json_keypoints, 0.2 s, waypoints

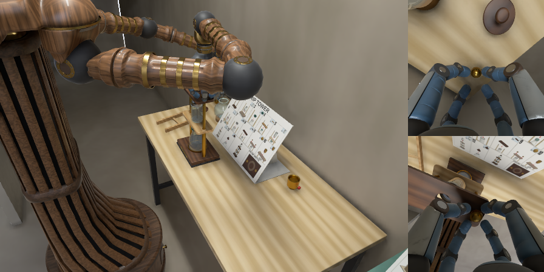R 526 -95 1075, 0 0 -100, -35 -94 0, 37, tips 0 -28 179, 28 0 178, 0 28 179, -28 0 178. L 823 394 772, 0 0 -100, -100 -1 0, 41, tips 0 30 179, 30 0 179, 0 -30 179, -30 0 179. Base. Camera 91 -1104 1642, 32 75 -58, 92 -39 0
{"right": {"points": [526.3, -94.7, 1194.9, 535.7, -68.5, 1074.8, 515.8, -121.8, 1075.0], "thumb": [0.0, -28.4, 178.5], "index": [27.9, -0.4, 178.5], "middle": [-0.3, 28.1, 179.0], "ring": [-27.6, -0.2, 178.3]}, "left": {"points": [823.1, 393.2, 892.2, 792.7, 393.4, 772.2, 853.3, 393.8, 772.1], "thumb": [0.0, 29.9, 178.7], "index": [30.0, 0.0, 178.9], "middle": [-0.4, -30.3, 178.8], "ring": [-30.4, 0.0, 179.0]}, "base": [0.0, 0.0, 0.000]}

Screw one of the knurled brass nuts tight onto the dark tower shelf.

{"right": {"points": [526.1, -94.6, 1193.1, 533.8, -73.2, 1073.0, 517.4, -116.8, 1073.2], "thumb": [0.0, -20.4, 179.5], "index": [20.4, -0.4, 179.5], "middle": [-0.3, 23.1, 178.9], "ring": [-20.6, -0.2, 179.3]}, "left": {"points": [823.1, 393.3, 892.1, 792.5, 393.5, 772.1, 853.5, 393.8, 772.0], "thumb": [0.0, 30.3, 179.0], "index": [30.3, 0.0, 179.0], "middle": [-0.4, -30.7, 179.0], "ring": [-29.9, 0.0, 179.2]}}
